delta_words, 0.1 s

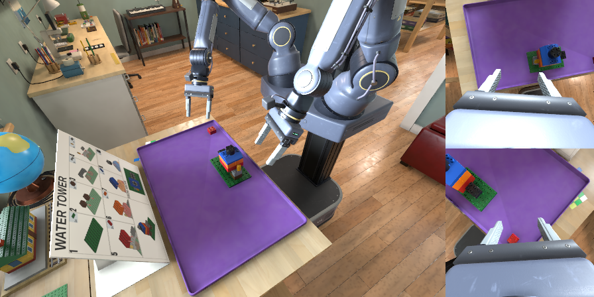R -138 496 739, -14 87 -48, -96 0 27, 76. L 95 439 448, -46 88 -11, -24 0 97, 80. Base. Camera 625, -5 69 73, 100 7 0

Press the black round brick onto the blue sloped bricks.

done
